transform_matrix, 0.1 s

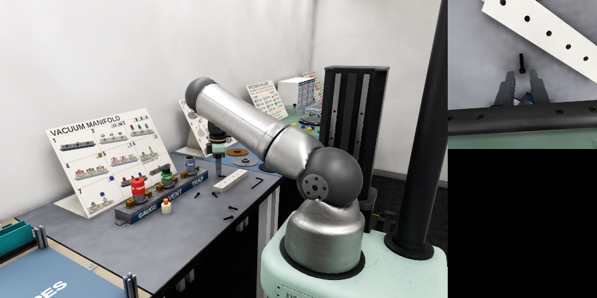R -362 -507 31, 0 0 -100, 81 59 0, 21. Base. Camera 582 109 494, -81 -50 -31, -53 85 -1
matrix: -0.585 0.811 0.000 -0.362 0.811 0.585 -0.001 -0.507 -0.001 -0.001 -1.000 0.031; gripper: 0.021
base: 0.000 0.000 0.000

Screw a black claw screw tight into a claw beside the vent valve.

matrix: -0.580 0.815 0.000 -0.362 0.815 0.580 -0.001 -0.507 0.000 0.000 -1.000 0.020
